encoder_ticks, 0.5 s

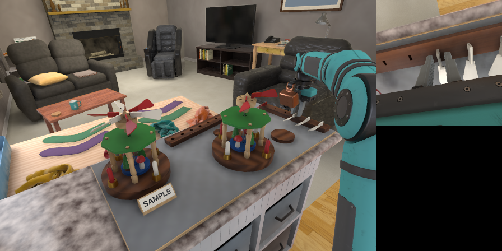R joints 59 20 79 0 81 -139, 472 -685 916, 0 -1 -100, -99 17 0, 21. Camera 177 256 1350, 64 -60 -48, -70 -71 -5
2719,2275,2945,2047,2966,462,21

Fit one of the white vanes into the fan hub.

2719,2276,2951,2047,2960,468,4
